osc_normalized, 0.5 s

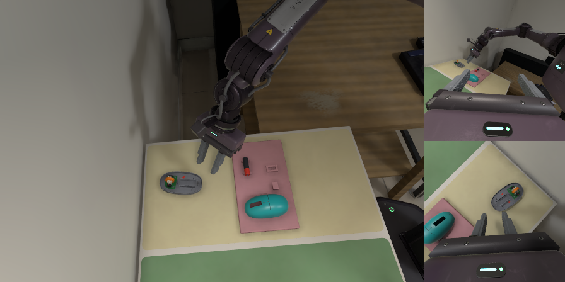R 630 -259 73, 38 22 -90, 61 -79 7, 34. L 350 132 258, 21 -97 -7, -95 -22 20, 110. Camera 667 124 767, -7 -54 -84, -97 23 -6

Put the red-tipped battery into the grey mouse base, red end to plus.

[-0.284, 0.011, -0.011, -0.039, 0.077, 0.545, 0.39, 0.000, 0.000, 0.000, 0.000, 0.000, 0.000, -1.00]
